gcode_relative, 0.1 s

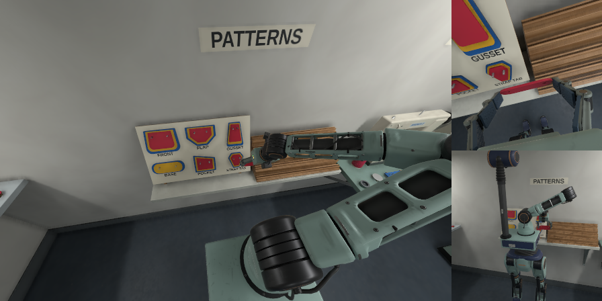R 428 -105 169, 46 -1 -89, -1 -100 0, 120. Base. Head -10 48. Camera -2 121 772, 66 -12 -74, -18 -98 0

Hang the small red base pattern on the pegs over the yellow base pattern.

G91 G1 X-0.2 Y22.6 Z4.6 A-0.1 B1.1 C-0.1 S108.2
